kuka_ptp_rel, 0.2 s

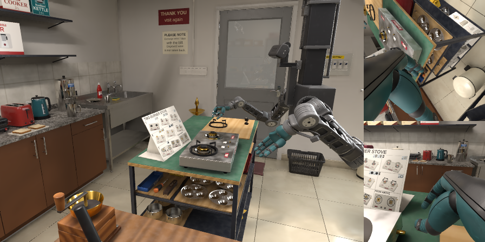R joints 9 42 -5 125 34 -58 54, 567 -246 1032, 41 49 -76, 91 -28 31, 12, tips 15 28 124, 15 67 125, 6 44 74, -10 41 66. L joints 143 122 -105 103 -80 95 56, 346 642 1105, 71 29 -64, -3 92 38, 96, tips 15 12 123, 21 -106 124, 4 -106 125, -13 -107 122. Torso joints 337. Base. Camera 521 1617 1496, 16 -95 -26, -99 -16 0

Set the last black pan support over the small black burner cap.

R: PTP_REL {A1 -7.13, A2 1.47, A3 7.27, A4 2.07, A5 -1.63, A6 0.37, A7 1.87}
R: GRIP(12.0)
